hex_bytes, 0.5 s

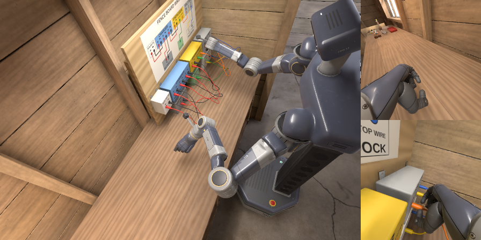R 74 857 1270, -26 87 42, 47 -26 84, 8, tips 17 30 107, 18 64 108, 6 43 73, -10 41 63, -21 39 58. L -151 933 491, -32 90 30, 69 0 72, 10, tips 18 -29 106, 17 -65 108, 7 -43 74, -10 -40 66, -21 -39 59. Base. Camera 1047, -13 81 58, 99 16 0

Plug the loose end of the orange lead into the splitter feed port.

8169426EC81F8317BFEAC80080080080080080080A7FD80E8017F38197F97FE810800800800800800800E45800800800800800800800800800800800800800800800800800800
